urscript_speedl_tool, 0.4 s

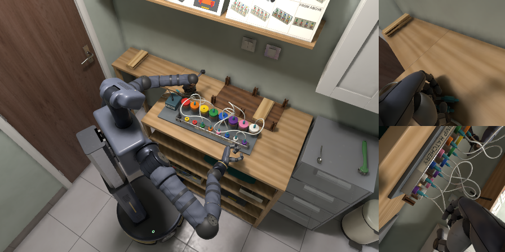R 256 1186 675, 97 4 25, -25 -6 97, 11, tips 17 29 107, 18 65 108, 6 44 74, -10 41 66, -22 40 59. L -7 1328 1251, 29 96 -3, 63 -21 -75, 10, tips 18 -29 106, 17 -65 108, 6 -43 74, -10 -40 66, -22 -39 60. Base. Camera 2204, -2 81 58, 100 3 0

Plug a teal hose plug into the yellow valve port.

speedl(in_tool([0.000, 0.000, 0.000, 0.00, 0.00, 0.00]), a=5) # right
rq_move(227) # right
set_thumb([0.000, 0.000, 0.000]) # right
set_index([0.000, 0.000, 0.000]) # right
set_middle([0.000, 0.000, 0.000]) # right
set_ring([0.000, 0.000, 0.000]) # right
set_little([0.000, 0.000, 0.000]) # right
speedl(in_tool([0.009, -0.020, 0.033, 0.08, -0.02, 0.01]), a=5) # left
rq_move(228) # left
set_thumb([0.000, 0.000, 0.000]) # left
set_index([0.000, 0.000, 0.000]) # left
set_middle([0.000, 0.000, 0.000]) # left
set_ring([0.000, 0.000, 0.000]) # left
set_little([0.000, 0.000, 0.000]) # left
set_base([0.000, 0.000, 0.000])
